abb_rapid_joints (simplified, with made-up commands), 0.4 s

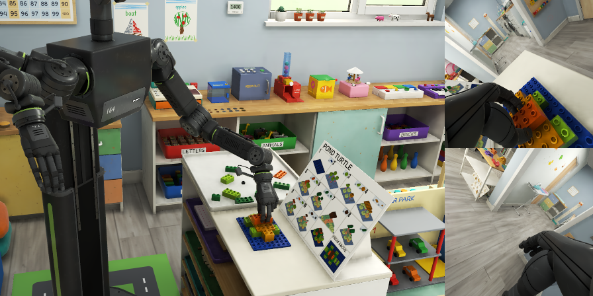R joints 56 139 -60 144 82 -44 46, 275 -443 421, 0 0 -100, 92 -39 0, 81, tips 13 -10 103, 18 89 104, 3 90 105, -11 90 102, -24 88 86. L joints 14 30 -21 79 59 -54 -45, 502 230 53, 1 -1 -100, -68 73 -2, 26, tips 13 -21 104, 20 -60 105, 5 -60 105, -8 -36 47, -18 -35 43. Torso joints 837. Base. Camera 1013 -1094 910, -42 82 -40, 88 47 5
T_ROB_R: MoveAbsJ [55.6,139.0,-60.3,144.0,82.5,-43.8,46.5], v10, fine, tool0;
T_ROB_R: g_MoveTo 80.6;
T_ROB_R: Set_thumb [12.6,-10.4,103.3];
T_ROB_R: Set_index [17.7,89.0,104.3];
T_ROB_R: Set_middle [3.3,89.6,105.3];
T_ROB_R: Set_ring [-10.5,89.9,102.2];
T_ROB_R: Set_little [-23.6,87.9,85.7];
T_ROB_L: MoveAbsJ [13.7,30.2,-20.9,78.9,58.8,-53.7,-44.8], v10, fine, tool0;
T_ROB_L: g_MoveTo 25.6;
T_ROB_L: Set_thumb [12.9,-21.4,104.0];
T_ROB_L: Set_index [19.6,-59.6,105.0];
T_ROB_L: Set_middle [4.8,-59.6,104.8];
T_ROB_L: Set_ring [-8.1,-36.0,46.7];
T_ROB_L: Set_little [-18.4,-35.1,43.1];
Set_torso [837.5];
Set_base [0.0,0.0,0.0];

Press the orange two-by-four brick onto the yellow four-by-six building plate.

T_ROB_R: MoveAbsJ [55.3,138.6,-59.7,143.9,82.6,-44.2,46.8], v10, fine, tool0;
T_ROB_R: Set_thumb [12.5,-10.3,103.3];
T_ROB_L: MoveAbsJ [14.0,29.3,-21.4,76.0,59.2,-52.4,-46.7], v30, fine, tool0;
T_ROB_L: g_MoveTo 10.7;
T_ROB_L: Set_thumb [15.9,-51.8,92.0];
T_ROB_L: Set_index [18.5,-44.0,100.6];
T_ROB_L: Set_middle [4.2,-45.0,99.1];
T_ROB_L: Set_ring [-8.2,-35.5,46.8];
T_ROB_L: Set_little [-17.8,-34.4,42.9];
Set_torso [836.6];
